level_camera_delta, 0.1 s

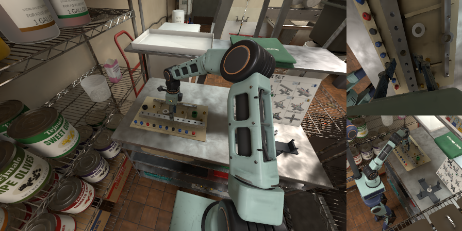R -1 599 544, 0 100 0, 23 0 97, 58. Base. Camera 678, 0 75 66, 100 0 0

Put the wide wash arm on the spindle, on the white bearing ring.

R489500504501500501500
